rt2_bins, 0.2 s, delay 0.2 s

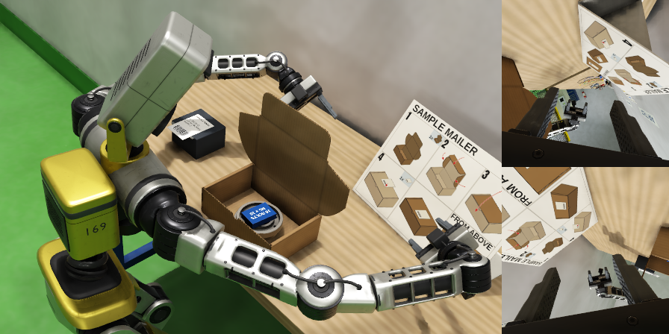R 550 -434 191, 40 81 -42, -81 11 -58, 64. L 604 8 190, 16 -89 -42, 80 -13 58, 63. Base. Camera -354 -988 1125, 46 63 -63, 84 -54 8

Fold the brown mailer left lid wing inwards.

0 128 129 128 128 128 128 107 128 129 128 128 128 128 109 95 127 145
